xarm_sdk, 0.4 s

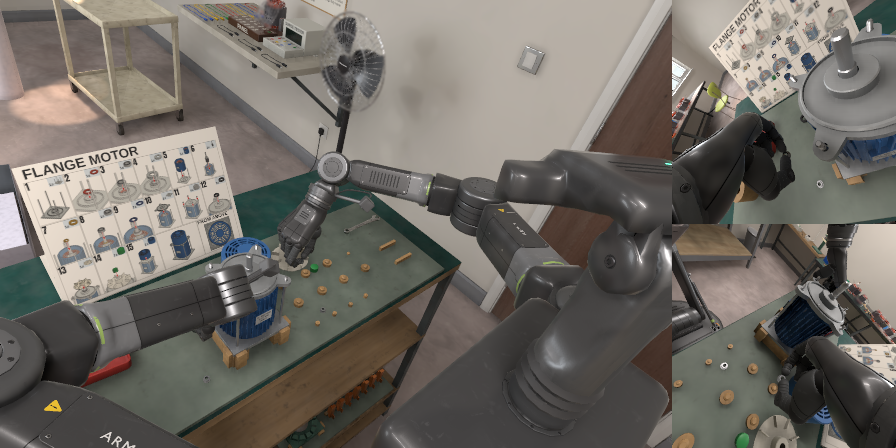R 516 -158 966, 0 0 -100, -22 97 0, 0, tips 17 35 106, 19 56 108, 6 44 66, -10 42 59, -21 41 54. L 461 122 985, 0 1 -100, -99 -16 0, 0, tips 18 -34 107, 19 -55 107, 6 -44 66, -10 -42 59, -21 -40 54. Base. Camera -4 337 1664, 52 -59 -62, -64 -75 17
right.set_servo_cartesian([515.6, -158.2, 965.6, -180.0, -0.3, -167.2])
right.set_gripper_position(0)
right.move_thumb(16.8, 35.3, 105.9)
right.move_index(19.2, 55.8, 107.9)
right.move_middle(6.5, 44.3, 66.4)
right.move_ring(-10.2, 41.6, 58.8)
right.move_little(-21.4, 40.8, 53.5)
left.set_servo_cartesian([461.2, 122.3, 984.9, 179.9, 0.3, -81.0])
left.set_gripper_position(0)
left.move_thumb(18.0, -34.4, 106.5)
left.move_index(19.0, -55.1, 107.5)
left.move_middle(6.4, -43.6, 66.1)
left.move_ring(-9.6, -41.8, 58.8)
left.move_little(-21.3, -40.4, 53.8)
base.move(0.0, 0.0, 0.0)

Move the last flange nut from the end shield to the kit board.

right.set_servo_cartesian([511.9, -182.2, 901.5, -180.1, 0.2, -177.6])
right.move_thumb(17.0, 38.1, 104.8)
right.move_index(19.6, 52.9, 106.4)
right.move_middle(6.5, 44.4, 66.4)
right.move_ring(-10.5, 41.8, 58.7)
right.move_little(-20.8, 40.3, 53.9)
left.set_servo_cartesian([466.1, 135.3, 928.3, 180.1, 0.3, -95.0])
left.move_thumb(18.4, -36.6, 105.1)
left.move_index(19.5, -52.1, 105.8)
left.move_middle(6.3, -43.6, 66.6)
left.move_ring(-9.8, -41.1, 59.1)
left.move_little(-21.1, -40.2, 54.2)
base.move(0.0, 0.1, 0.0)
